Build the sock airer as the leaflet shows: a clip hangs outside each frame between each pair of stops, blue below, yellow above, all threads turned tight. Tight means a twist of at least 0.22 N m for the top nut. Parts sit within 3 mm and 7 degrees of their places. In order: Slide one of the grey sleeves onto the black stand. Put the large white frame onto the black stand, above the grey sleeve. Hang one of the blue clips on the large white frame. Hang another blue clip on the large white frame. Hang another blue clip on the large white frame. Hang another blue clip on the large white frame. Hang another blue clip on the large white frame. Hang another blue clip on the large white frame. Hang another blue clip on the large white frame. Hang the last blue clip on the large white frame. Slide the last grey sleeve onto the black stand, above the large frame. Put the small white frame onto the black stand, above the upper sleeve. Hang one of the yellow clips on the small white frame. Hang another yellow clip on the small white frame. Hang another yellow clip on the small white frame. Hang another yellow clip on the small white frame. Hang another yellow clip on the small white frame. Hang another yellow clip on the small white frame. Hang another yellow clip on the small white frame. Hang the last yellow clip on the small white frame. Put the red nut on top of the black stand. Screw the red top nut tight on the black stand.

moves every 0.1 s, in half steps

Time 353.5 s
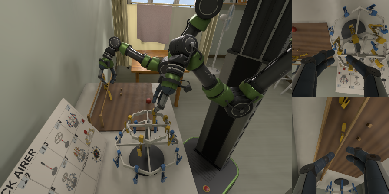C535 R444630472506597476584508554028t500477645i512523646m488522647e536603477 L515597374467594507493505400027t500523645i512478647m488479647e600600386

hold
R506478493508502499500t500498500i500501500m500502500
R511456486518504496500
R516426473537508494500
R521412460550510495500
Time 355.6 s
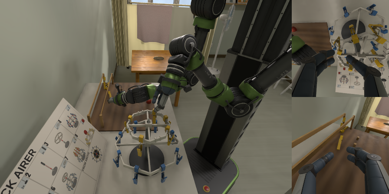C535 R458642448457547577582485555032t500475645i512523646m488524647e568612464 L515597374467594507493505400027t500523645i512478647m488479647e600600386

hold
hold
hold
R498502505
R495506513
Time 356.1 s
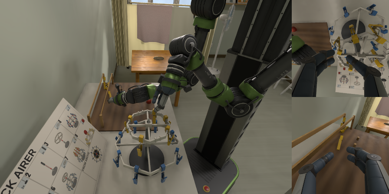C535 R458642449456547577582486555032t500475645i512523646m488524647e568612465 L515597374467594507493505400027t500523645i512478647m488479647e600600386

R489514525501498502500
R486518533502496504500
R484522538503494503500
R485524540503494503500
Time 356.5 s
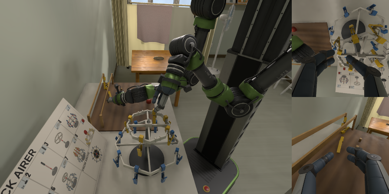C535 R455646454454545576581486557032t500475645i512523646m488524647e569612466 L515597374467594507493505400027t500523645i512478647m488479647e600600386

R482524539
R481520537500500500500
R477518537497504499500
R476520539497506497500
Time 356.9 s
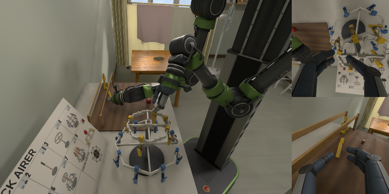C535 R452649460454545576581486557032t500475645i512523646m488524647e569612466 L515597374467594507493505400027t500523645i512478647m488479647e600600386

R476520539497506499500
R480518538
R484516533498502501500
R488514527
